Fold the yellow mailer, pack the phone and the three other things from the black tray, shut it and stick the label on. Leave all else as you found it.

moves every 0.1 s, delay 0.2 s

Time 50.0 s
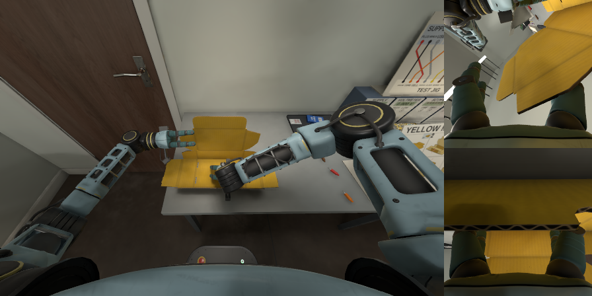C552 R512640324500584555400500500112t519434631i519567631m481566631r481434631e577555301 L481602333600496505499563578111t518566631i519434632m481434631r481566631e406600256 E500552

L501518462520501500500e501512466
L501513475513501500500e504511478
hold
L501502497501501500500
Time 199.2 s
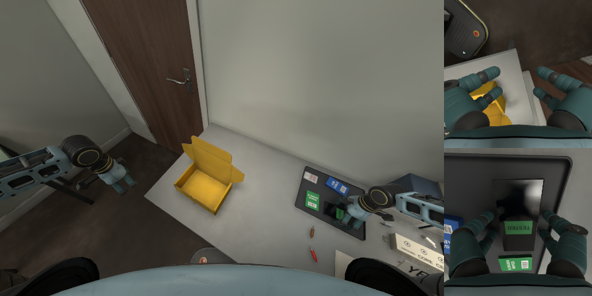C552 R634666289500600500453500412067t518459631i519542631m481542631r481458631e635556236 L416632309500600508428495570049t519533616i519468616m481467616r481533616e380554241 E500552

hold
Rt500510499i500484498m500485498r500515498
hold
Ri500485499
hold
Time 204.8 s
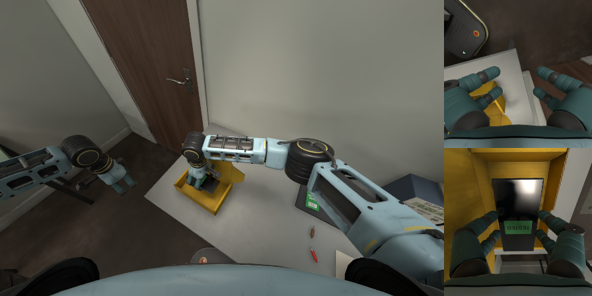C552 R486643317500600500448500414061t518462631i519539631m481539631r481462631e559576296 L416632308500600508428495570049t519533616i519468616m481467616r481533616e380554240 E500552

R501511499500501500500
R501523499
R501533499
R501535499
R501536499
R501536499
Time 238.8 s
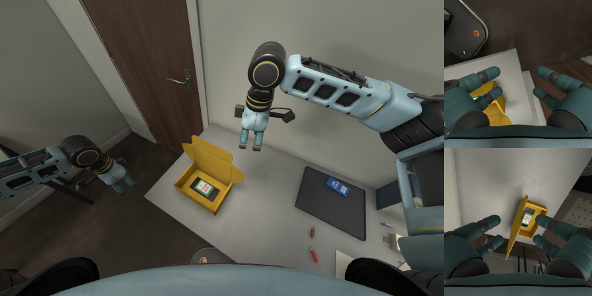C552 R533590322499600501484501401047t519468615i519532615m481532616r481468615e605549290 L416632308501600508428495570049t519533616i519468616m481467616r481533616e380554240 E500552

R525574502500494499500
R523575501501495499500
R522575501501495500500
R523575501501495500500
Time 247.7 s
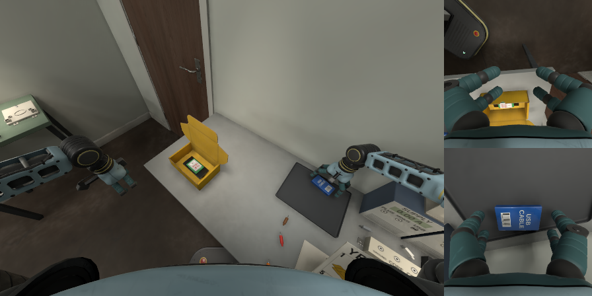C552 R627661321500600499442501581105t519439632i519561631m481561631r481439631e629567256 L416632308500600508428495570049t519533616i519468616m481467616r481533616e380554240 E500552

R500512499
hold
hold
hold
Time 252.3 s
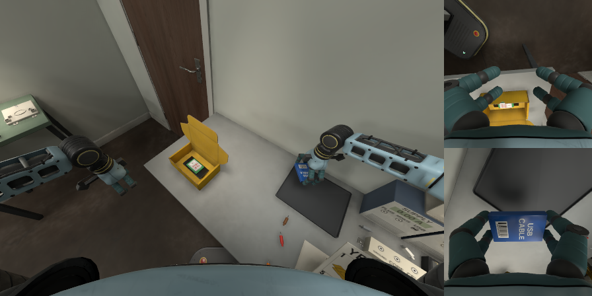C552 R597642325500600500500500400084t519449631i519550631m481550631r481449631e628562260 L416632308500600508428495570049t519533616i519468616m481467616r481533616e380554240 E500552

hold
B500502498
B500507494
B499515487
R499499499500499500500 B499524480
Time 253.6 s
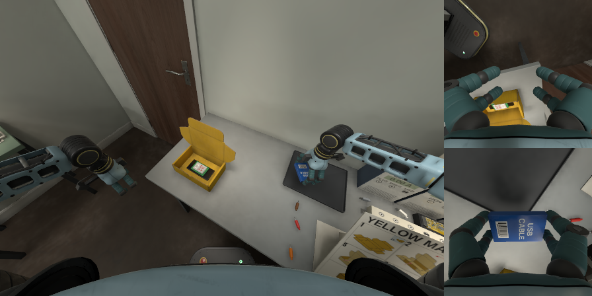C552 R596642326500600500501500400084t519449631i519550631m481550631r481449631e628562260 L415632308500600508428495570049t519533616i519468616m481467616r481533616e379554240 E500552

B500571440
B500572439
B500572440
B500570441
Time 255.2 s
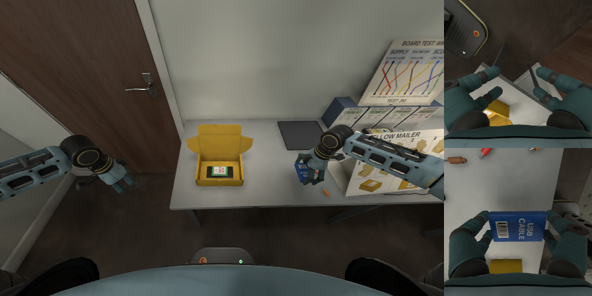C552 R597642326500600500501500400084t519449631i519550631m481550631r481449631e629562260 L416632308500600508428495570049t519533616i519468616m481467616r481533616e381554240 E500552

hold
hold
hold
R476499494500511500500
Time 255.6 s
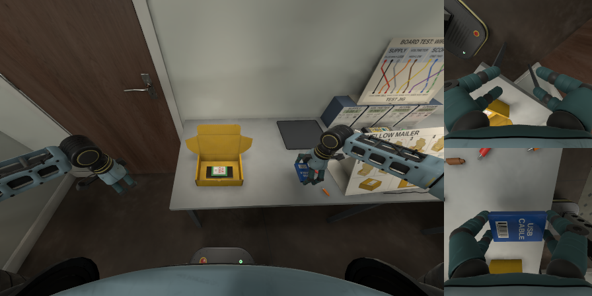C552 R596642325500600500501500400084t519449631i519550631m481550631r481449631e628562260 L415632308500600508428495570049t519533616i519468616m481467616r481533616e379554240 E500552

R452500489500522500500
R433500485500530500500
R429500483500532500500
R428499483500532500500
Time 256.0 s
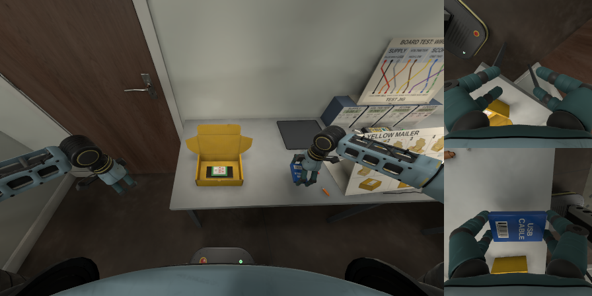C552 R581642322500600500477500403084t519449631i519550631m481550631r481449631e626564263 L416632308500600508428495570049t519533616i519468616m481467616r481533616e380554240 E500552

R428500483500533500500
R428500486500533501500e471516533
R428500491500534501500
R430499503500534501500
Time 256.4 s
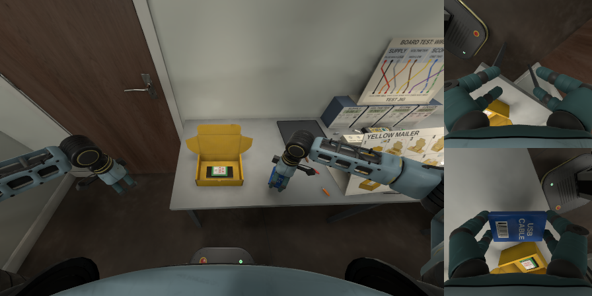C552 R560642317501600500446500416084t519449631i519550631m481550631r481449631e619570272 L416632308500600508428495570049t519533616i519468616m481467616r481533616e380554240 E500552

R431499514500534501500
R433499525501534501500
R434499530501533501500
R435499533501533500500
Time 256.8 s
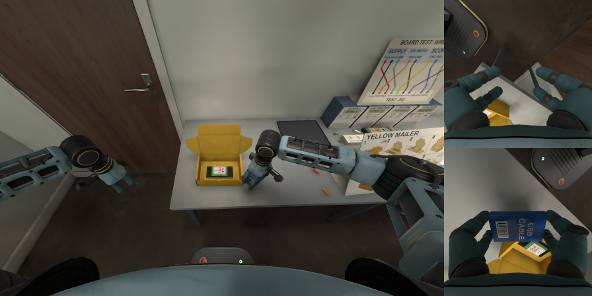C552 R534642322501600499415500448084t519449631i519550631m481550631r481449631e603576285 L416632308500600508428495570049t519533616i519468616m481467616r481533616e380554240 E500552

R436499534501533500500
R436499534501533500500
R440499532502531501500e429498514
R458499522502522501500e450495508
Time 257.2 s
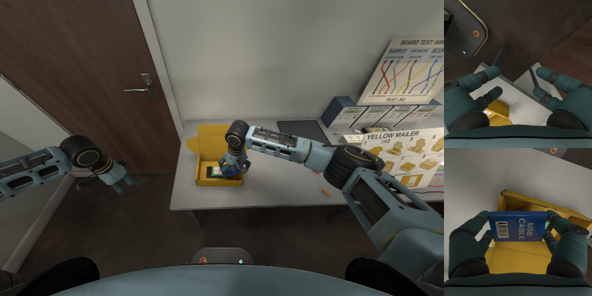C552 R512643333501600499401501484084t519449631i519550631m481550631r481449631e579579294 L416632308500600508428495570049t519533616i519468616m481467616r481533616e380554240 E500552

R479499512502512501500
hold
hold
hold
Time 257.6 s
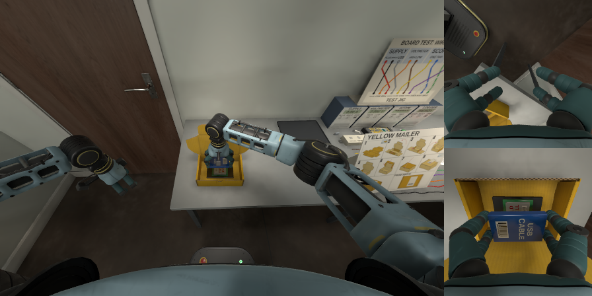C552 R503642338501600499400501499084t519449631i519550631m481550631r481449631e567578296 L416632308500600508428495570049t519533616i519468616m481467616r481533616e381554240 E500552

hold
hold
hold
R502499499
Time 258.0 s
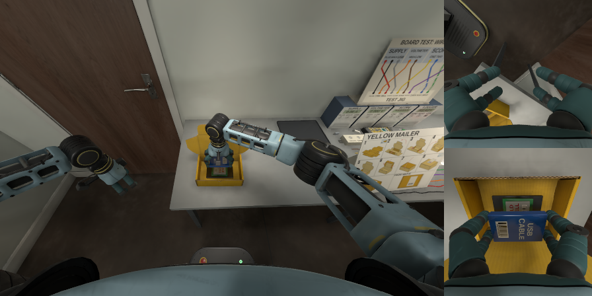C552 R503642338500600500400500499084t519449631i519550631m481550631r481449631e567578296 L416632308500600508428495570049t519533616i519468616m481467616r481533616e380554240 E500552

R503499499
hold
hold
hold
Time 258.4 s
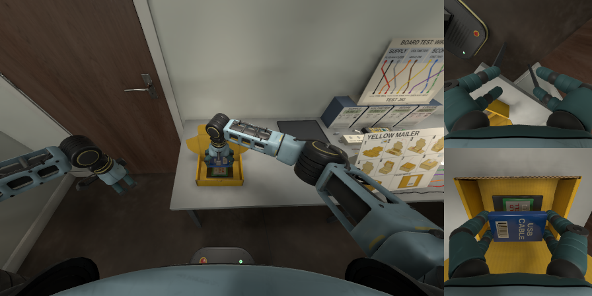C552 R504642338500600500400500499084t519449631i519550631m481550631r481449631e567578296 L416632308500600508428495570049t519533616i519468616m481467616r481533616e380554240 E500552

R501511498
R501524498
R501534498
R502536499
R501531499
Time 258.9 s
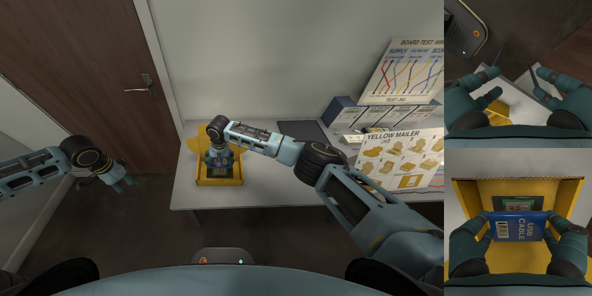C552 R504647338500600500400500499084t519449631i519550631m481550631r481449631e566581295 L416632308500600508428495570049t519533616i519468616m481467616r481533616e380554240 E500552

R501525499
R501517499
R501512498
R501507499
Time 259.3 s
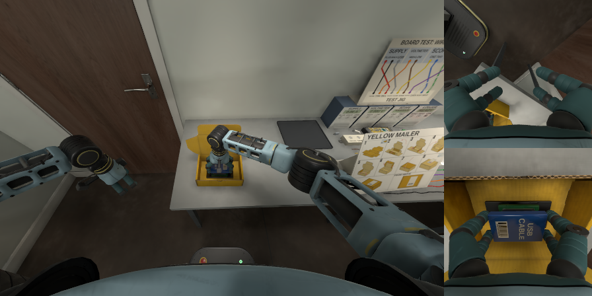C552 R504658338500600500400500499084t519449631i519550631m481550631r481449631e563584293 L416632308500600508428495570049t519533616i519468616m481467616r481533616e380554240 E500552

R501503499
hold
hold
Rt500506501i500491501m500491501r500511501
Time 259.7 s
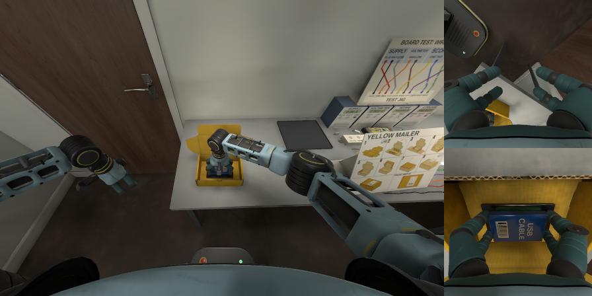C552 R504660338500600500400500499085t519449631i519550631m481550631r481449631e562585292 L416632308500600508428495570049t519533616i519468616m481467616r481533616e380554240 E500552

R501498499t500502500i500497500m500497500r500504500
R501497499t500499500i500501500m500501500r500499500
R501493499t500497500i500503500m500503500r500497500
R501478499t500495500i500505500m500505500r500495500
R503462498500498500500t500494500i500506500m500506500r500494500
R508452496500488500500t500497500m500504500r500496500
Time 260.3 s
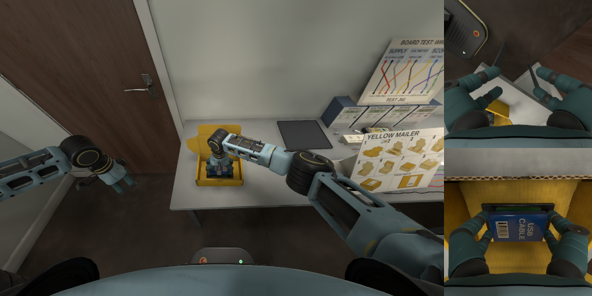C552 R504659338500600500400500499090t519447631i519552631m481553631r481447631e563584293 L416632308500600508428495570049t519533616i519468616m481467616r481533616e380554240 E500552

R515453492501478499500i500502500r500498500
R522462489501466498500e532481506
R527473487501459498500
R529482485501455497500
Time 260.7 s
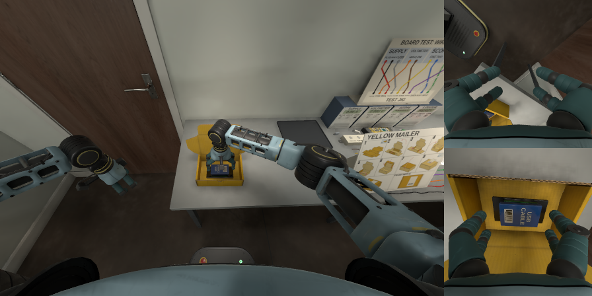C552 R507644337500600502401501484098t519443631i519557631m481557631r481443631e573579295 L416632308501600508428495570049t519533616i519468616m481467616r481533616e380554240 E500552

R530486485501454497500
R530488485501454497500
R530489485501453497500
R531490485501453497500
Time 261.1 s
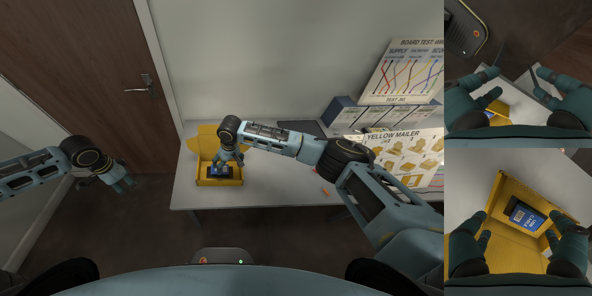C552 R516638332502600505422504437098t519443631i519557631m481557631r481443631e584574295 L416632308501600508428495570049t519533616i519468616m481467616r481533616e380554240 E500552

R531490485501453497500
R531489485501454498500
R528489486501456498500e530485489
R520492490501469498500
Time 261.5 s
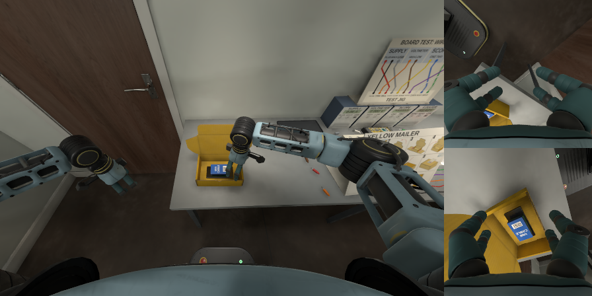C552 R527634327501600508473508404098t519443631i519557631m481557631r481443631e596571291 L416632308501600508428495570049t519533616i519468616m481467616r481533616e380554240 E500552

hold
R504499498
R501500499499499500500
hold
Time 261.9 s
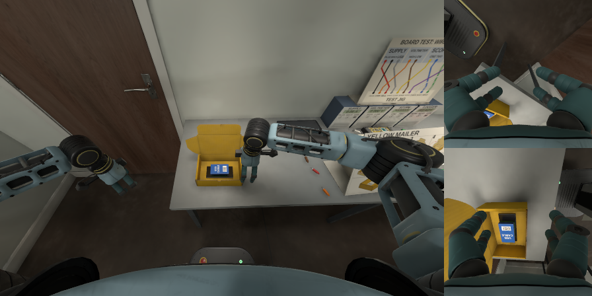C552 R532632325500600510500510400098t519443631i519557631m481557631r481443631e601568289 L416632308500600508428495570049t519533616i519468616m481467616r481533616e380554240 E500552

hold
hold
Lt500502502i500498502m500498502r500502502
Lt500510509i500490509m500491509r500509509
Lt500521514i500479514m500479514r500521514
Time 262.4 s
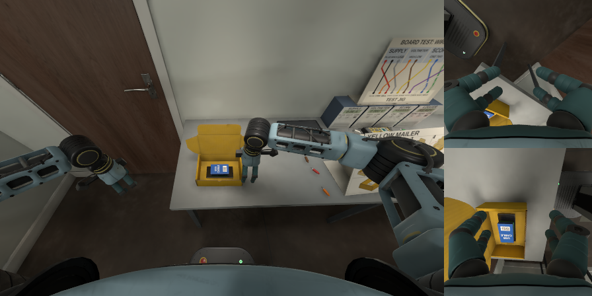C552 R532632325500600509501509400098t519443631i519557631m481557631r481443631e601568289 L416632308500600508428495570049t519533616i519467616m481467616r481533616e380554240 E500552

Lt500528512i500475513m500476513r500525513
Lt500523506i500479508m500479508r500521508
hold
Li500491500m500491500r500509500
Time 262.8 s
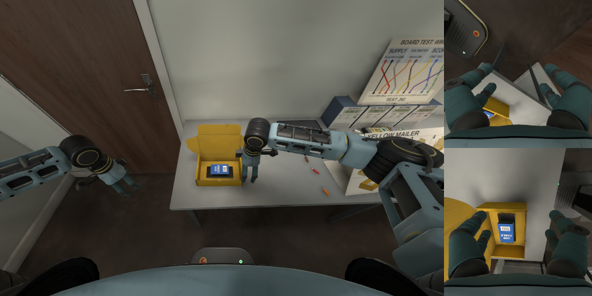C552 R532632325500600509500509400098t519443631i519557631m481557631r481443631e601568289 L416632308500600508428495570095t518558631i519446630m481446630r481554630e380554240 E500552

hold
hold
R494480505501500500500t500512500i500488500m500488500r500512500 L513493514502506494500t500487500i500512500m500512500r500488500
R486460511502500500500 L526488529504511489500m500512500
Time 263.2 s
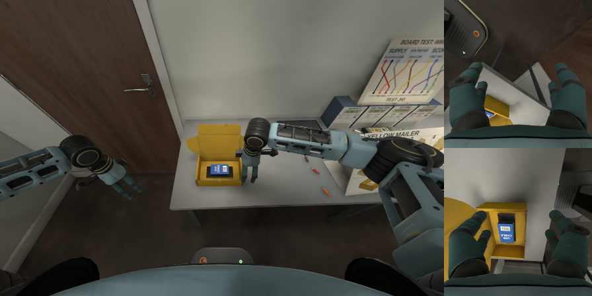C552 R532632325500600509500509400098t519443631i519557631m481557631r481443631e601568289 L416632308500600508428495570111t518566631i519434631m481435631r481566631e380554240 E500552

R480445516t500511500i500488500m500488500r500512500 L536483541506516484500t500488500i500512500m500511500r500488500
R478441518502500500500t500511500i500488500m500488500r500511500 L539483544506517483500t500488500i500511500m500510500r500490500
R478440518502500500500t500512500i500488500m500488500r500512500 L539482544507517482500t500488500i500512500m500511500r500489500
R478439517t500511500i500488500m500488500r500512500 L540481544507517482500t500488500i500512500m500511500r500489500
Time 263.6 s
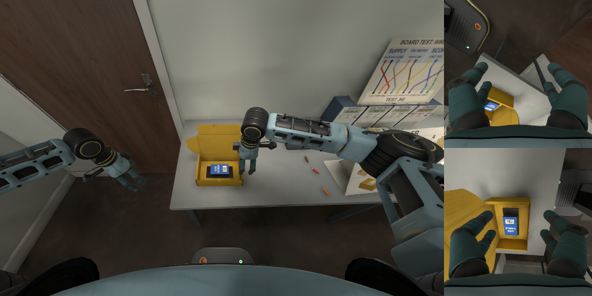C552 R526617330500599510500510401072t519456631i519544631m481544631r481455631e596562293 L426628320517598511440501580086t518551631i519448631m481447631r481552631e382555248 E500552

R478440517502500500500t500512500i500488500m500488500r500512500 L540481544507517482500t500488500i500511500m500510500r500489500
R476445519503499500500t500512500i500488500m500488500r500512500e469473513 L540482544507517482500t500488500i500511500m500511500r500489500
R469464524504499500500t500507500i500489500m500489500r500512500e462479512 L540482544507517482500t500488500i500512500m500511500r500489500
R465484530504499500500t500506498i500490498m500490498r500510498e458487510 L540482545507517482500t500493500i500512500m500511500r500489500
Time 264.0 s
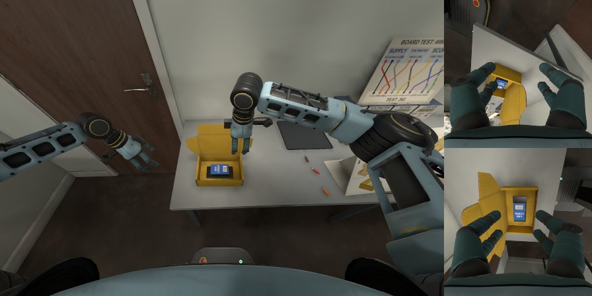C552 R518597336500599513501513401043t519471631i519530631m481530631r481469631e587553298 L439622335539591512458506590057t519535631i519461631m481460632r481540631e386557260 E500552

R472500536t500503500i500496500m500496500r500504500e461494507 L540482545508517482500t500495500i500506500m500511500r500489500
R485505540t500508498i500491497m500491497r500509497 L538484543507516483500t500496500i500505500m500505500r500495500
R497506543t500513496i500482494m500482494r500519494 L528488529505511488500t500497500i500504500m500506500r500495500
R501506541t500502499i500496499m500495499r500505499 L516493515t500495499i500508498m500507498r500493498
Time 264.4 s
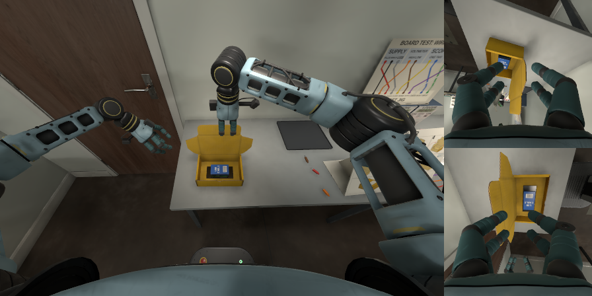C552 R509594348501599515501515401028t519478631i519522630m481522630r481478630e574550300 L453616350559580508478506597040t519527631i519471631m481471632r481528632e395561274 E500552

R502504528t500495502i500506502m500506502r500494502 L506497503502501498500t500499500i500501500m500502500r500498500
R501502513 Li500501500m500501500r500499500
hold
Lt500501500
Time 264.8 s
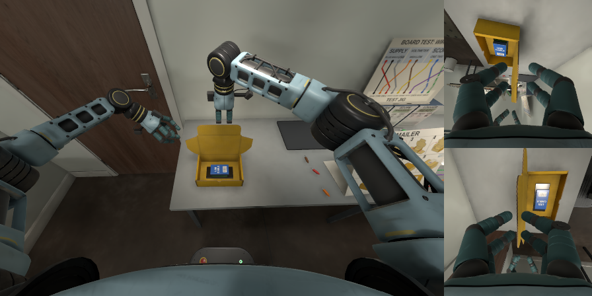C552 R508595358500599515501515401021t519480630i519517629m481517629r481483630e566550300 L456615354564577507483505598032t519524631i519475631m481475631r481524631e398563277 E500552

hold
hold
hold
R501508498t500505500i500496500m500496500r500505500
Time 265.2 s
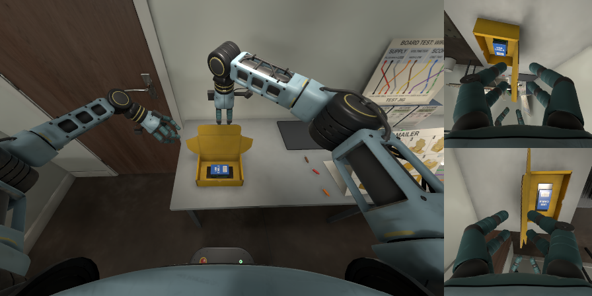C552 R508595359500599516501516401029t519478631i519522631m481522631r481478631e567550301 L456615354564577508483504598034t519525631i519475631m481475631r481525631e398563277 E500552

R501516498
R502523498501500501500t500505500i500496500m500496500
R502524498t500505500i500496500m500496500r500505500
R502525497t500505500i500496500m500496500r500504500
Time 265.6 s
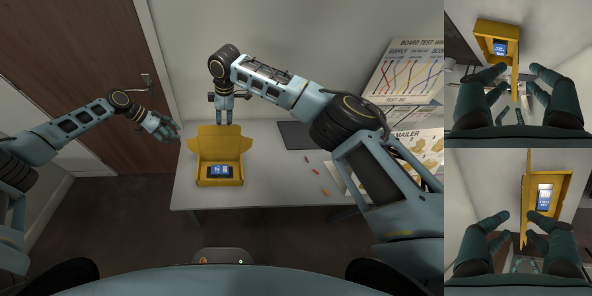C552 R508598359500599516501516401022t519482631i519520631m481520631r481481631e567552301 L456615354564577508483504598034t519525631i519475631m481475631r481525631e398563277 E500552

R501523497501500500500t500505500i500496500m500496500r500504500
R501517497t500505500i500496500m500496500r500505500
Rt500505500i500496500m500496500
Rt500505500i500496500m500496500r500504500
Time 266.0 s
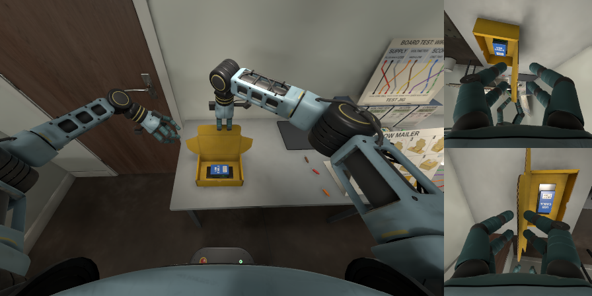C552 R508607358500599517501517401012t519487631i519515631m481516631r481485631e568556301 L456615354564577508483504598034t519525631i519475631m481475631r481525631e398563277 E500552

Rt500506500i500496500m500496500r500505500
Rt500505500i500496500m500496500
Ri500496500m500496500r500505500
Rt500500499i500501500m500501500r500505500
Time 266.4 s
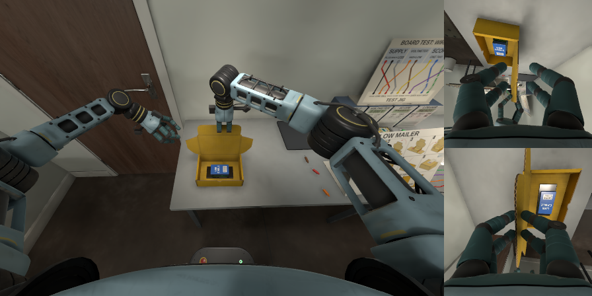C552 R508608358500599517501517402002t519493631i519511631m481511631r481490631e568557301 L456615354564577508483504598034t519525631i519475631m481475631r481525631e398563277 E500552

Rt500506497i500493497m500493497r500506497
Rt500515492i500480490m500480490r500518490
Rt500522487i500469481m500469481r500527481
Rt500522486i500468479m500468479r500528480
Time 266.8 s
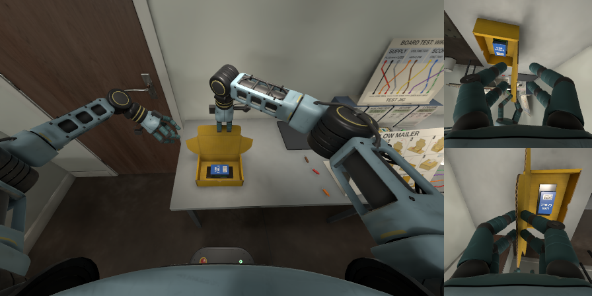C552 R508608358500599517501517401000t519495631i519510631m481510631r481495630e569557301 L456615354564577508483504598034t519525631i519475631m481475631r481525631e398563277 E500552

hold
Rm500470480
Rt500521487i500470480
R502498498
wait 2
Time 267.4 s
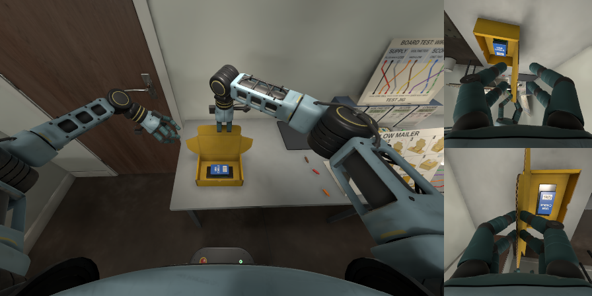C552 R508608358500599517502517401000t519496630i519509630m481508630r481495630e569557300 L456615354564577508483504598034t519525631i519475631m481475631r481525631e398563277 E500552

hold
R501499495508500500500
R501499491515500500500
R501500487521500500500e528500497
R502501486523500500500e525500497
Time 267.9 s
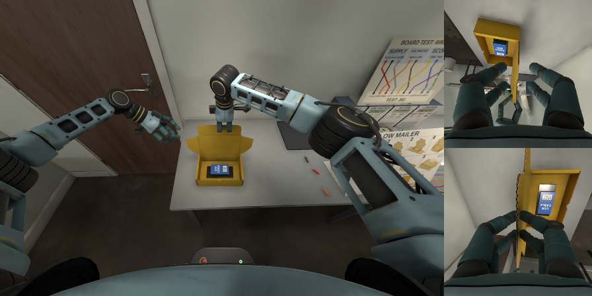C552 R509608357500597524502524403000t519496630i519509630m481508630r481495630e572557300 L456615354564577508483504598034t519525631i519475631m481475631r481525631e398563277 E500552

R501502487523500501500e521499497
R501503488523500501500
R500505488523500501500
R501507487523500500500
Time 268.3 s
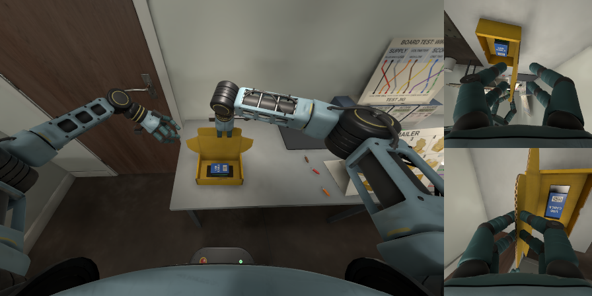C552 R509608354500587549501549413000t519496630i519508630m481508630r481495630e580556299 L456614354564577508483504598034t519525631i519475631m481475631r481525631e398563277 E500552

R501510486523500500500
R501513487523500500500
R501516488523500500500i500472482m500472482r500530479
R501519490523500500500
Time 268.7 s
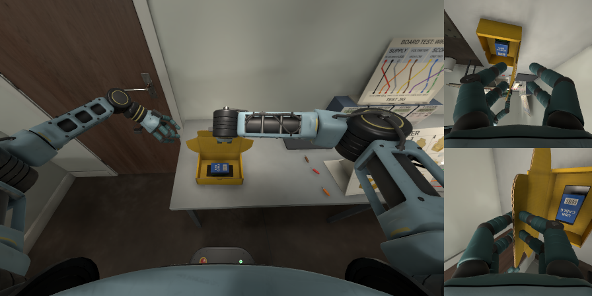C552 R509609351500571571501571429000t519494631i519507629m481507629r481494630e583558299 L456614355564577508483504598034t519525631i519475631m481475631r481525631e398563278 E500552

R501523492523500500500
R501525495522500500500
R501526497522500500500
R501524498522500500500i500470480m500471480r500528480
